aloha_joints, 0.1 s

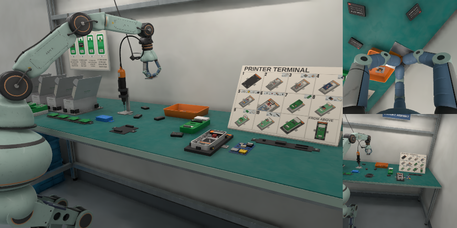R joints 20 36 54 6 74 -21, 601 -201 1001, 12 0 -99, 99 0 12, 9, tips 0 -8 132, 13 7 132, -13 7 132. Torso joints 191. Base. Camera -577 -1121 1172, 80 54 -25, 55 -83 -4
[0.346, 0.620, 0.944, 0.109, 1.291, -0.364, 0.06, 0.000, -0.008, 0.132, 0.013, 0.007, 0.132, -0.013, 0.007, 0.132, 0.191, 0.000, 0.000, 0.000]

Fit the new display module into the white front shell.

[0.417, 0.596, 1.037, 0.131, 1.228, -0.445, 0.00, 0.000, -0.005, 0.130, 0.009, 0.005, 0.129, -0.009, 0.004, 0.129, 0.191, 0.000, 0.000, 0.000]
